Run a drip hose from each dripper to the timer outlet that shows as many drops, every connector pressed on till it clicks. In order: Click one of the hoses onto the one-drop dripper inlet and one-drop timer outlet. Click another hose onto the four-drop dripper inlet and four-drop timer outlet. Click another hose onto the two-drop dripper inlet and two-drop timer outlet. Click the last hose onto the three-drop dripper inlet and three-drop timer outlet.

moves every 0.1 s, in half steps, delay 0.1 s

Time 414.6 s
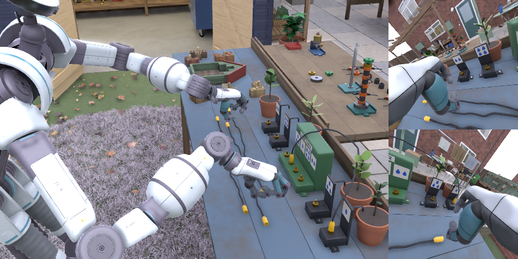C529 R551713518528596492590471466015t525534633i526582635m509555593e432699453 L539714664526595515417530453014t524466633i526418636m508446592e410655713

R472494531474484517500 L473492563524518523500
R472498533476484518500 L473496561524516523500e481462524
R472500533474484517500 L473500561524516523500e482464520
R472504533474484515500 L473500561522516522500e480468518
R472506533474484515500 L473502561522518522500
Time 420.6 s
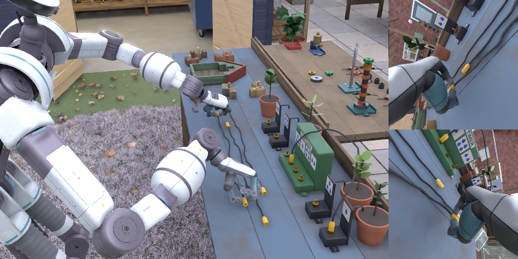C529 R535729535510589455600491503002t524541633i527572635m509555579e441697462 L521729700502588547401510486002t524459632i527428635m509444579e396645722

R499428506526516485500t501506498i501494497m500501499 L502422484476482479500e476472516
R501430506526516485500 L504426480476482479500t501494498i501506498e480472514
R501432506526516485500t501508497i501492496 L506426481476482479500
R501432508526516485500t501506498i501494497 L506430479476482479500
R503430510526516485500t501507497i501492496 L506428479478482480500
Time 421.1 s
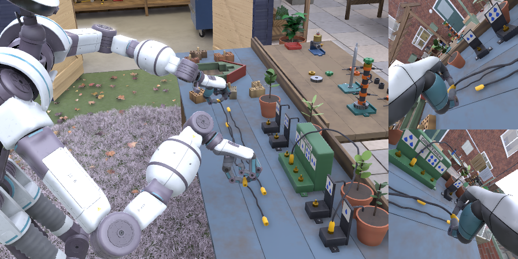C529 R535709538518596477596478484003t524541633i527571635m509556579e440699462 L523708694514595527409523466002t524459633i527429635m509444579e390639726

R507430513528516487500t501505498i501494497e506504515 L509430475478482480500
R509434513528516487500t501506498e508502519 L513432473476482479500
R510434515526516485500e507504525 L515434471476482479500
R512436515526518485500e509506529 L518434468478484480500
R516438520526518485500 L520440464478484480500
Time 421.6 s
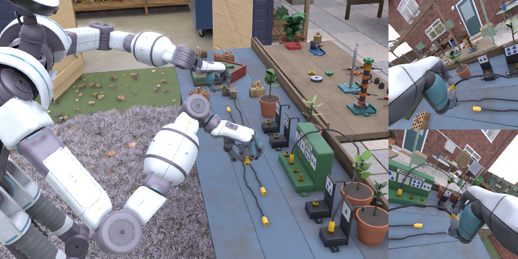C529 R538693542528596496590472465003t524541633i527571635m509556579e441700467 L526691687528595511420530448002t524459633i527429635m509444579e389638727

R520440522526516485500 L524442460476482479500
R523444525526516485500 L529448459476482479500i501506497
R529448527526516485500 L533454455478482480500t501492497i501508496
R535456532526516483500e515502548 L537460452478482478500t501491496i501509495e540518482
R541462535526516483500t501508497i501492496 L540468448478482478500t502489496i502510495e545520479
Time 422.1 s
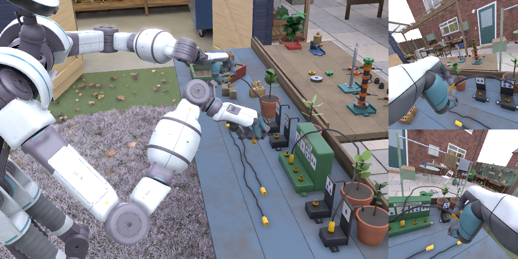C529 R546676551543589516577472443003t524541633i527571635m509556579e445702481 L535675674548588496438530427002t524459633i527429635m509444579e397642723

R544472537526516483500t502509497i502491496 L544476448476482479500t502488495i502511494
R548484537526518485500t502510496i502490495 L546486447476484479500t502487494i502512493
R552498540526516485500t502511495i502489494 L548494445478484478500
R552508540526516483500t502513494i502488493e507502533 L550504445478482478500
R548526535528516483500e505498513 L550518447478482480500
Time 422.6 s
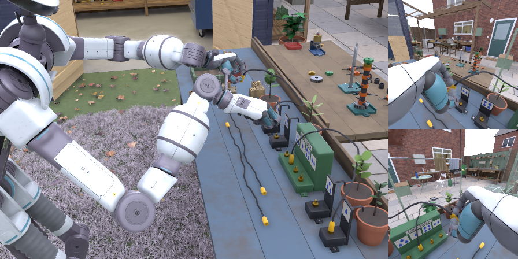C529 R560672562559576528564479426002t524541633i527571635m509556579e448703495 L549671659565575487457522413002t524459633i527429635m509444579e411652713

R543542531528516483500e502498502 L548530449478482480500
R535554526528516483500e492506499 L541544454476482477500
R528564519526516483500e481518506 L536558464476482477500
R520568516526516483500e482516500 L529566473478482478500e517560454
R517574512526516485500e480516500 L522574478478482478500t502489495i502511494e509560455
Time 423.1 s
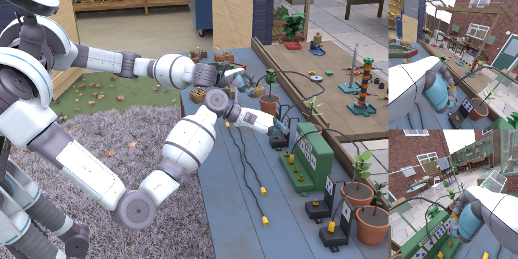C529 R570686569574558535548491413002t524541633i527571635m509556579e446705496 L560683648581557485476508403002t524459633i527429635m509444579e420668700

R515576506524514486500t501511495i502489494e473522509 L520582484482484482500t502488495i502512494e503558458
R512584505519510490500t501507497i501493496e468528517 L515590490487488487500t502489495i502511494e498554462
R510590505511506493500t501508497i502492496e471524511 L513594495493494493500t502490496i502509495e495544469
R510592503t501507497i501493496e477518506 L510596499t502489495i502511494e495536473
R506586501t501506498i501494497e481514504 L508588501t502490496i502509495e491538473
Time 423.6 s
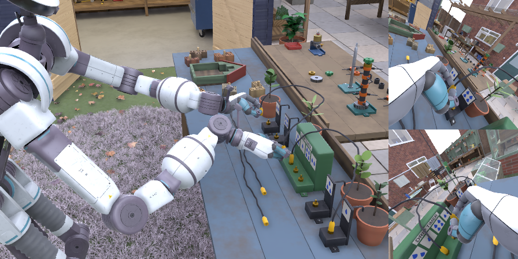C529 R574706570581547536541500409002t524541633i527571635m509556579e440710499 L565704645587547486485500401002t524459633i527429636m509444579e420679691

R504572500t501505498e485510504 L506578501t502489495i502511494e484550466
R504554500e492506503 L504558500t502488494i502512493
R502538500 L502540500t502489495i502511494
R502520498 L500518500t502490496i502510495
R500506500 L500506500t502494498i501506497m500500499
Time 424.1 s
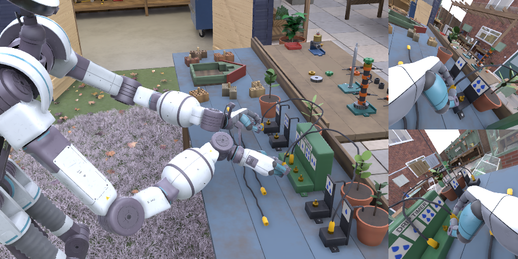C529 R575722570581547536541500409002t524541633i527571635m509556579e436712500 L566721645587547486484500401002t524459633i527429636m509444579e418689684

hold
hold
hold
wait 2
R519498510 L521498494
R536498522 L541498488498500502500
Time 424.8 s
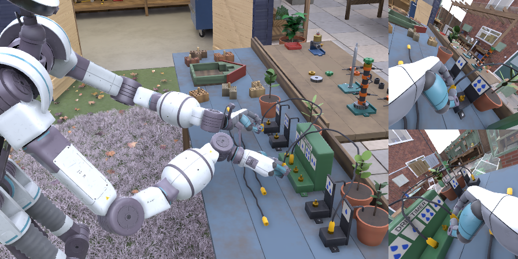C529 R575721570581547536541500409002t524541633i527571635m509556579e436712500 L566721645587547486484500401002t524459633i527429636m509444578e418689684

R549500529t501506498 L556500484498500504500m500500501
R549506529t501507497i502492496e536474538 L556502484498500504500e544492463
R542504525t501506498i501494497 L548502487t501492497i501508496e540492468
R528504517t501507497i501492496 L533504492t502491496i502509495e527494475
R513504509t501509496i501491495 L515504494t502490495i502510494
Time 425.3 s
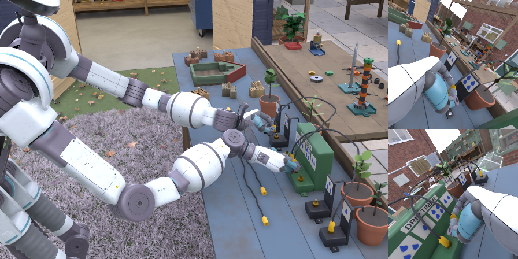C529 R587722577581547536541500409002t525541633i527571635m509556579e445706511 L580722641586549485484498401002t524459633i527429636m509444579e429688674

Rt501508497i502492496 L504498498t502491496i502509495
Rt501506497i502493496 Lt501494498i501506497m500500499
Rt501505498i501494497
L500500500
hold
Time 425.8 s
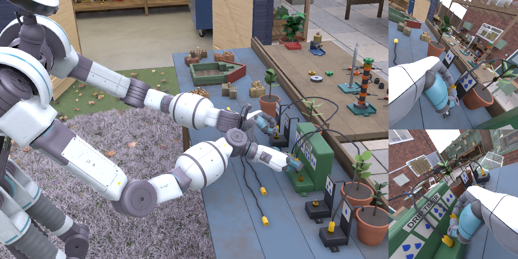C529 R588722578581547536541500409003t525541633i527571635m509556579e446705511 L581722641586549485484498401002t525459633i527429635m509444578e430687674

hold
R500500500
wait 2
R500502500 L500502500
R502504500 L500506500
R500506500 L500508500
R500508500 L500508500
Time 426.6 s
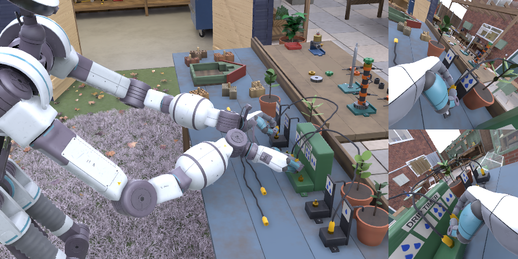C529 R588723578581547536541500409003t525541633i527571635m509556579e446705512 L581723641586549485484498401002t525459633i527429635m509444578e430688673

R500510500 L500508500
R500508500 L500508500
R500506500
Lt501493497m500500501
Rt500507497i501493496 Lt501492496i502507496
